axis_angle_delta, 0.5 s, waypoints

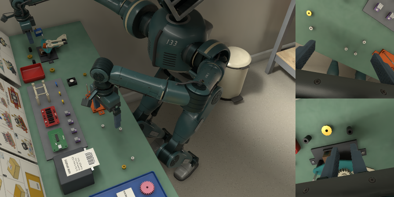R 460 -582 901, -4 1 -100, -28 -96 0, 23. L 508 134 991, 0 0 -100, 0 -100 0, 110. Base. Camera 899 772 1839, -47 -51 -72, -75 66 2

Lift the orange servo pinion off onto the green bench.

right position: -3.7 6.5 1.4; rotation: -0.32 -0.94 -0.10 2.1
left position: 0.0 0.0 0.0
base: -0.1 0.0 0.0
